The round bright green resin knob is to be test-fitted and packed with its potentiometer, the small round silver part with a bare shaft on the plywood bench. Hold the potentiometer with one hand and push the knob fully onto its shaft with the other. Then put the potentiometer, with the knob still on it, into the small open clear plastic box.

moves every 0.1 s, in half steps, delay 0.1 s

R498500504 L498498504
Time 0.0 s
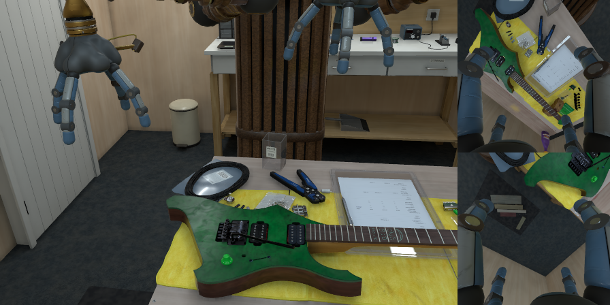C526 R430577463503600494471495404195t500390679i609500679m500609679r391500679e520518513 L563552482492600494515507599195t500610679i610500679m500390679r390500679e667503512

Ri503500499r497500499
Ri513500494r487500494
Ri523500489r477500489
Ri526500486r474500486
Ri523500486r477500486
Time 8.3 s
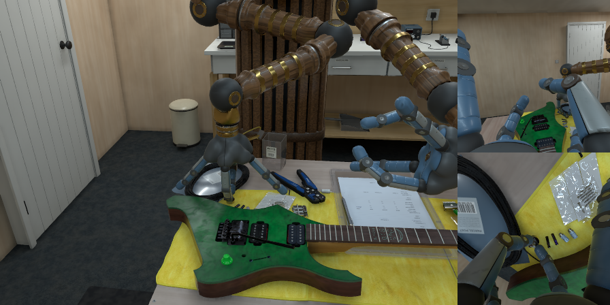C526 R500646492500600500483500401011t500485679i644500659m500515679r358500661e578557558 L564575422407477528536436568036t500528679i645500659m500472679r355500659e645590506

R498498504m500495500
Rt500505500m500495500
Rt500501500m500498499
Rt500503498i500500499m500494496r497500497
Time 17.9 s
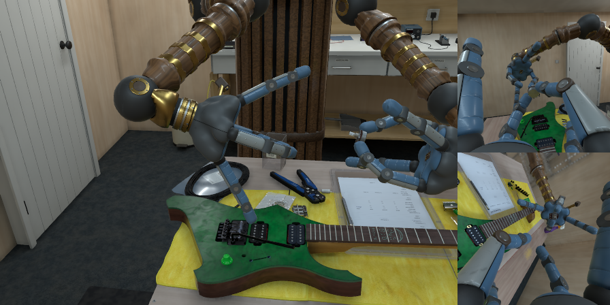C526 R525582423591542503518467407020t500480679i646500658m500520679r356500660e510523510 L564575422407477528536436568017t500518678i628500672m500481678r372500672e645590507

R476522496475466522500
R477524496475466522500
R479524497475466522500
R477524498474466523500
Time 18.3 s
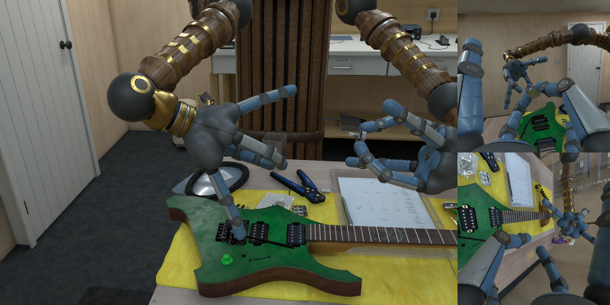C526 R520588422580558517548456424020t500480679i646500658m500520679r356500660e501529507 L564575422407477528536436568017t500518678i628500672m500481678r372500672e645590507

R478524499474466523500
R478524499475466522500
R478526501475466522500
R478526501475466522500
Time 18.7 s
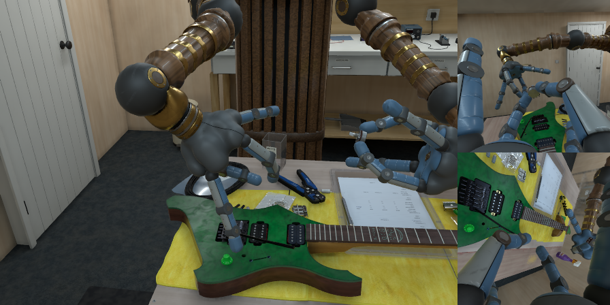C526 R516594421565572523570454446020t500480679i646500658m500520679r356500660e497533506 L564575422407477528536436568017t500518678i628500672m500481678r372500672e645590507

R479522502475466522500
R479524503475466522500
R479524503475466522500 Lm500515492
R479526503474466523500
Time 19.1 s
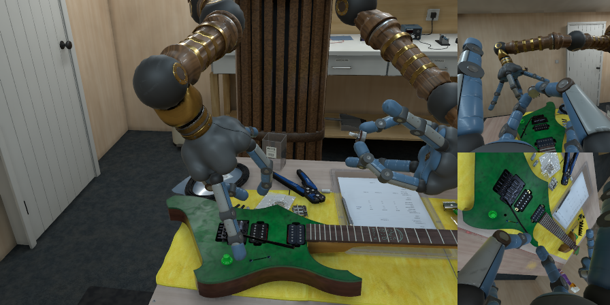C526 R510601419544587522589460480020t500480679i646500658m500520679r356500660e503534507 L564575422407477528536436568017t500518678i628500672m500481678r372500672e645590506

R479526502474466523500
R479526502474466523500
R477526503474466523500
R478526501474466523500
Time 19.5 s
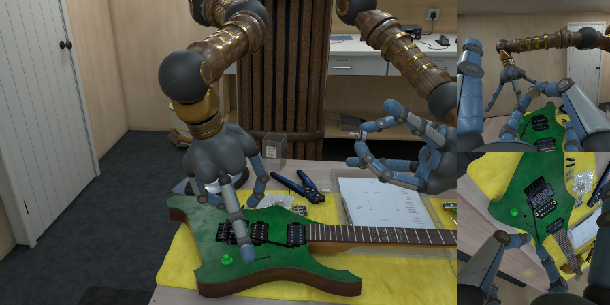C526 R504607418524596513596474512020t500480679i646500658m500520679r356500660e520536511 L564575422407477528536436568017t500518678i628500672m500481678r372500672e645590506

R478526501476466524500
R481534502479470521500
R486542502482476516500
R489552504489486510500
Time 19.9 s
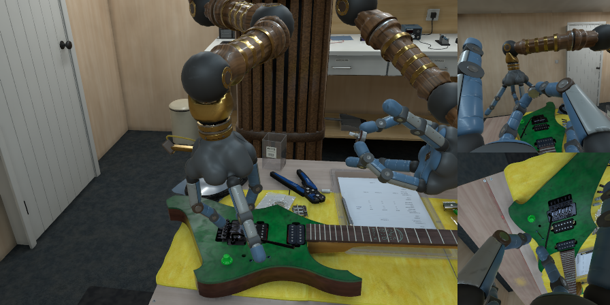C526 R500613417509600502593491536020t500480679i646500658m500520679r356500660e530539515 L564575422407477528536436568017t500518678i628500672m500481678r372500672e645590506

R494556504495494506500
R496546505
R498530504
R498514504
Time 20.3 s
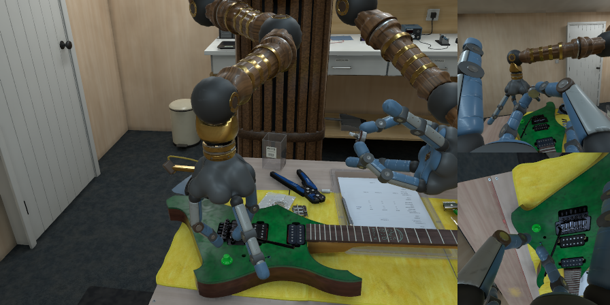C526 R499625417504600497590498543020t500480679i646500658m500520679r356500660e534546517 L564575422407477528536436568017t500518678i628500672m500481678r372500672e645590506

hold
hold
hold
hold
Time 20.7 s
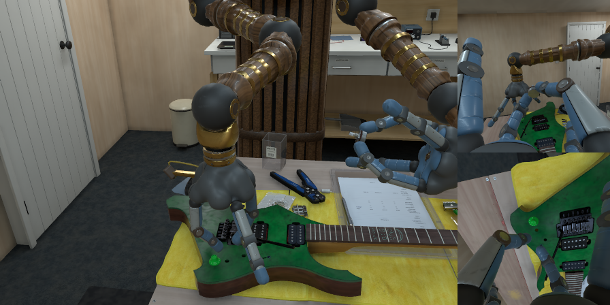C526 R499627417504600497590498543020t500480679i646500658m500520679r356500660e534547517 L564575422407477528536436568017t500518678i628500672m500481678r372500672e645590506

R487498505498496499500
R473498507498494499500
R463502509498490499500
R458508510498488499500
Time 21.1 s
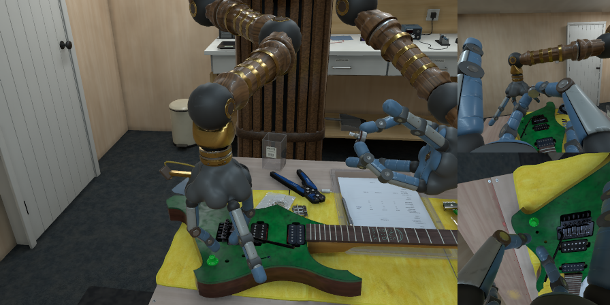C526 R496627418504600496589498545020t500480679i646500658m500520679r356500660e534547517 L564575422407477528536436568017t500518678i628500672m500481678r372500672e645590506

R469518510
R484528510500498500500e483530494
R493530510e486530496
R497526507
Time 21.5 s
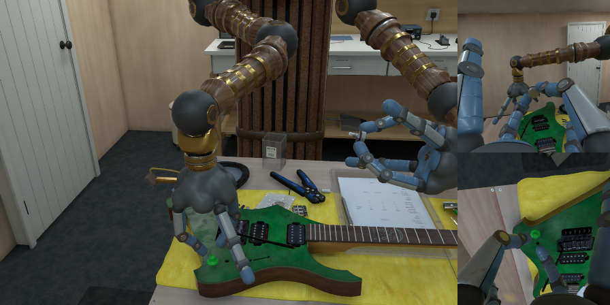C526 R490632419505600496586498550020t500480679i646500658m500520679r356500660e532551517 L564575422407477528536436568017t500518678i628500672m500481678r372500672e645590506

R500520504
R498518504
R498514504
R498510504
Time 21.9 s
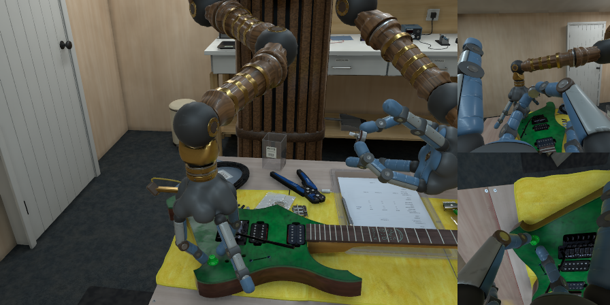C526 R490636420505600496586498550020t500480679i646500658m500520679r356500660e532553517 L564575422407477528536436568017t500518678i628500672m500481678r372500672e645590506

hold
hold
hold
R497494503
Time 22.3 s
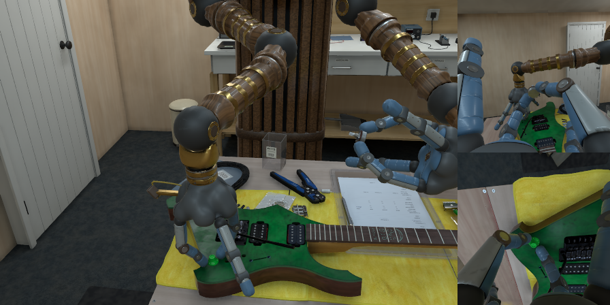C526 R490638420505600496586498550020t500480679i646500658m500520679r356500660e532554517 L564575422407477528536436568017t500518678i628500672m500481678r372500672e645590506

R497490503
hold
R498498505
R498504505
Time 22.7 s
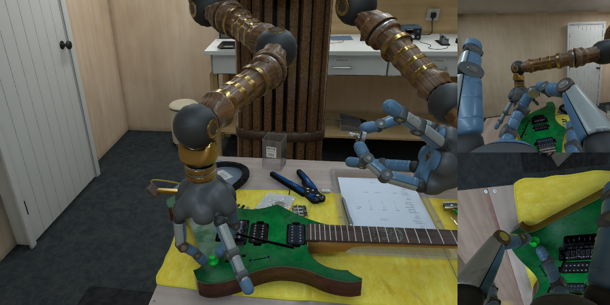C526 R490637420505600496586498550020t500480679i646500658m500520679r356500660e532553517 L564575422407477528536436568017t500518678i628500672m500481678r372500672e645590506

R498506504
hold
R497500503
hold
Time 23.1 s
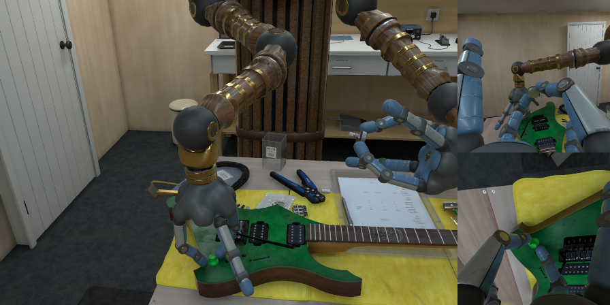C526 R490638420504600496586498550020t500480679i646500658m500520679r356500660e532554517 L564575422407477528536436568017t500518678i628500672m500481678r372500672e645590506

hold
R498500504502500501500t500504500m500497500r498500498
Rt500506500m500495500
Rm500495500
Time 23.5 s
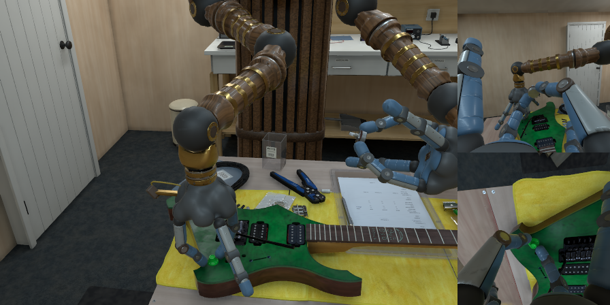C526 R489638420504600497586498550017t500481679i646500658m500518679r357500660e531554517 L564575422407477528536436568017t500518678i628500672m500481678r372500672e645590506

Rt500506500m500495500r497500497
Rt500506500m500495500
R499500502t500503498i499500501m500496498r497500497
Rt500503497i494500505m500495497r500500499
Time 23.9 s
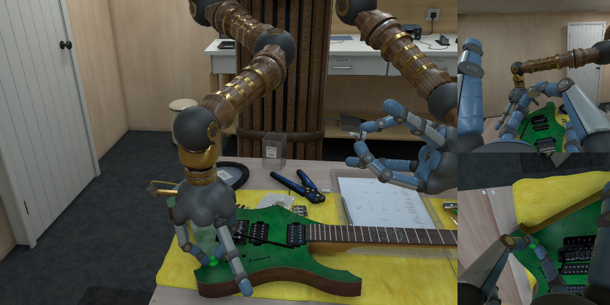C526 R489638420504600497587498550009t500486681i646500658m500515680r358500661e531554517 L564575422407477528536436568017t500518678i628500672m500481678r372500672e645590506

Ri492500506m500495496r501500501
Ri492500506r502500501
R498496504i492500506m499496498
R498494504r501500500
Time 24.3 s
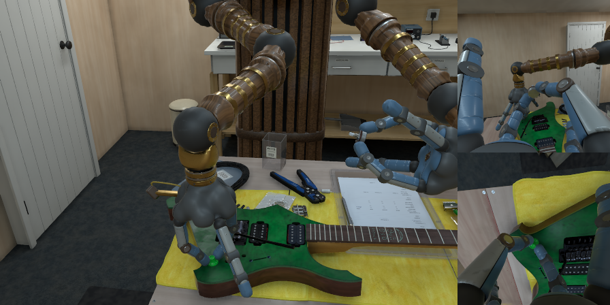C526 R489638420504600497587498550009t500486679i638500664m500514678r361500664e531554517 L564575422407477528536436568017t500518678i628500672m500481678r372500672e645590506

R498494504i495500504r505500504
R498492504r507500505
R499490502
R499486502
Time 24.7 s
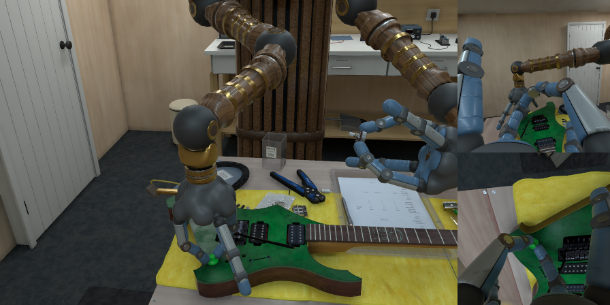C526 R490637420504600497586498550009t500486679i632500668m500515679r367500668e531553517 L564575422407477528536436568017t500518678i628500672m500481678r372500672e645590506

R498482504
R498476504
R498468504 Lm502516491
R498466504
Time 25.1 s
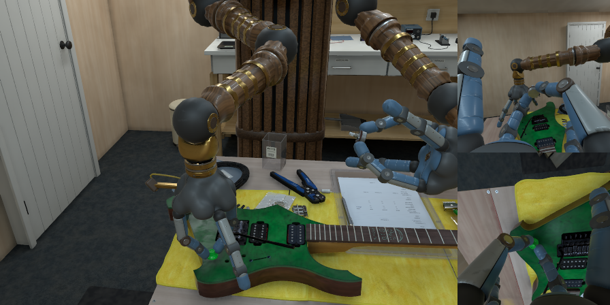C526 R490633420504600497587498550009t500486679i632500668m500515679r369500669e532552517 L564575422407477528536436568017t500518678i628500672m500481678r372500672e645590506

R498478504
hold
hold
R499490502
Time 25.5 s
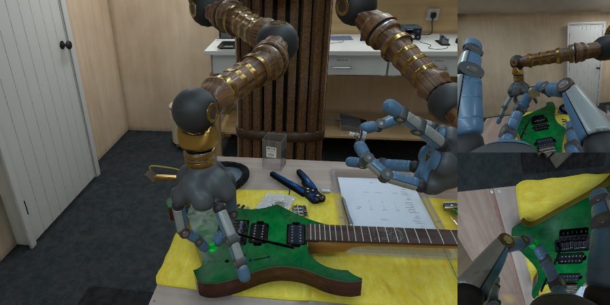C526 R490629420504600497587498550009t500486679i632500668m500515679r369500669e532549517 L564575422407477528536436568017t500518678i628500672m501481678r372500672e645590506

R503478503502502496500m501496497
R511462505503508488500
R519448506505514478500
R526442505508518468500
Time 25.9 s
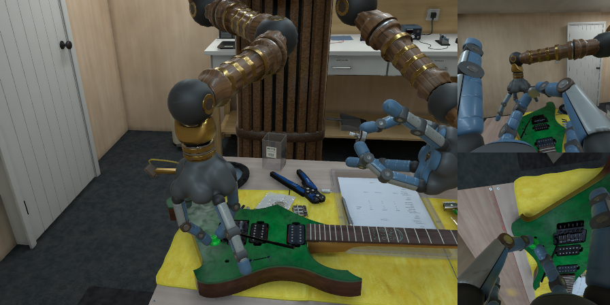C526 R492623420510599498588492546009t500486679i632500668m500515678r369500669e532546516 L564575422407477528536436568017t500518678i628500672m501481678r372500672e645590506

R533442504510520463500 Lm500516491
R535440505512524459500
R536438508512524459500
R538438508510524458500
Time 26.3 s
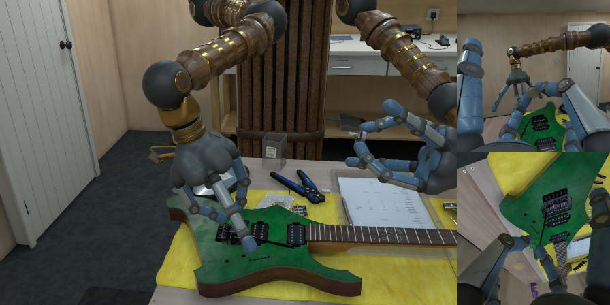C526 R500611421536593501589465530009t500486679i632500668m501515678r369500669e524536513 L564575422407477528536436568017t500518678i628500672m500481678r372500672e645590506

R538440508511524457500
R538440508513524457500
R536440508513524457500
R538440508511524457500
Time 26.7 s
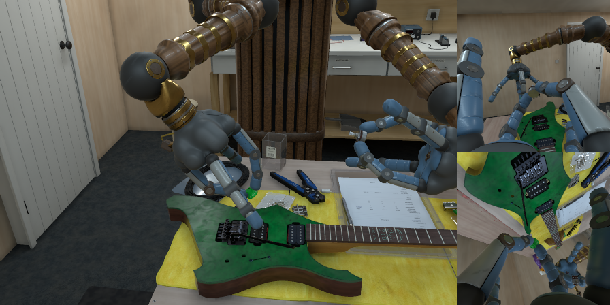C526 R511596422566575499575434507009t500486679i632500668m501515678r369500669e518524512 L564575422407477528536436568017t500518678i628500672m500481678r372500672e645590506

R538440508511524457500
R540440509512524459500
R540440509512524459500
R540442509510524458500m499496498
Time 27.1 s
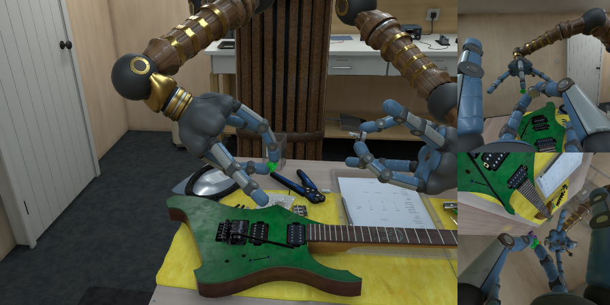C526 R520584423583555491555417491009t500486679i632500668m501515678r369500669e518517513 L564575422407477528536436568017t500518678i628500672m500481678r372500672e645590506

R541444507509522460500e504478506
R547454508509518467500
R552466506507514475500
R562480504505508485500
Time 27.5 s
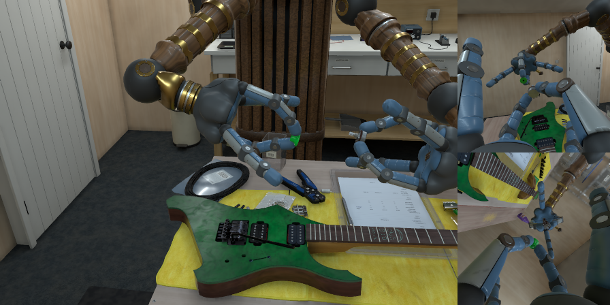C526 R532571423593531479526406477009t500486679i632500668m500515678r369500669e523508517 L564575422407477528536436568017t500518678i628500672m500481678r372500672e645590506

R565492503501504494500
R551498503
R531498503
R513498501
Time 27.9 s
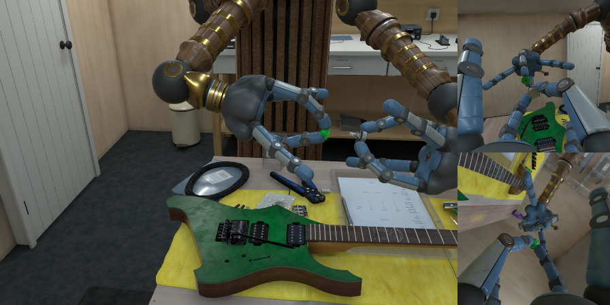C526 R543570423593528477523406476009t500486679i632500668m500515678r369500669e528506520 L564575422407477528536436568017t500518678i628500672m500481678r372500672e645590506

R501498503
hold
hold
R498498504
hold
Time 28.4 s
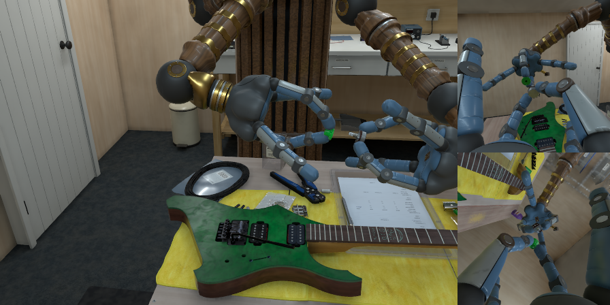C526 R544570423593528477523406476009t500486679i632500668m500515678r369500669e529506520 L564575422407477528536436568017t500518678i628500672m500481678r372500672e645590506

R502498505
R510500511
R519500515
R526500516
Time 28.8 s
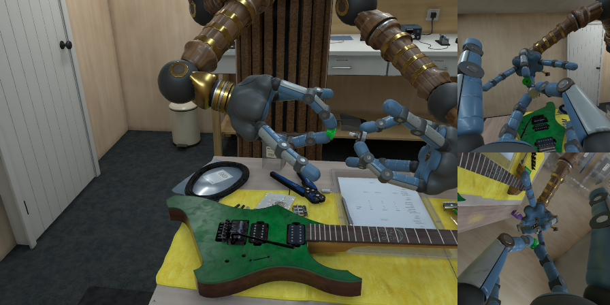C526 R546571424593528477523406476009t500486679i632500668m500515678r369500669e531505521 L564575422407477528536436568017t500518678i628500672m500481678r372500672e645590506

R525500513
R516502507m500497499
R507502503
hold
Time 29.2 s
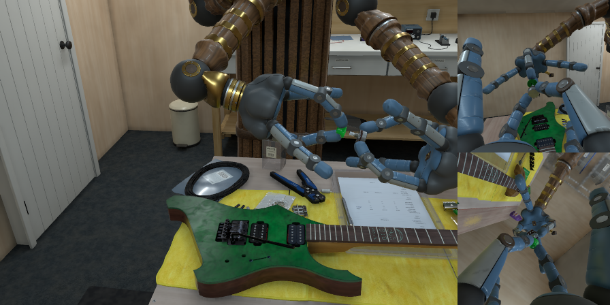C526 R550571426593528477523406476009t500486679i632500668m500515678r369500669e533504523 L564575422407477528536436568017t500518678i628500672m500481678r372500672e645590506

hold
hold
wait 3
R498498504
hold
